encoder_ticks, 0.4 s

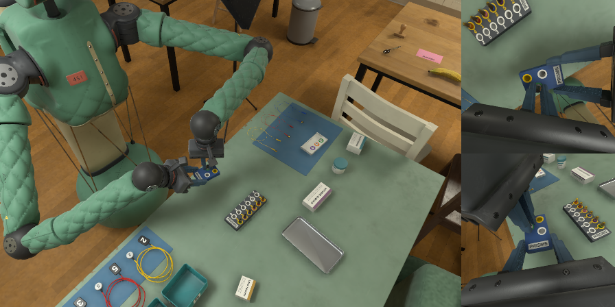R joints 48 31 -45 115 -105 70 -14, 721 35 108, 17 77 -62, 97 -22 0, 49. L joints 83 37 -78 110 -93 99 29, 719 79 121, 0 0 -100, -68 -73 0, 11. Torso joints 558. Camera 1232 -351 1064, -42 44 -79, 72 70 1
2592,2401,1540,3361,851,2840,1891,49,2991,2467,1160,3298,988,3173,2383,11,558

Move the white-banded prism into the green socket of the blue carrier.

2593,2401,1540,3361,852,2841,1890,39,2991,2467,1160,3298,989,3174,2383,26,558
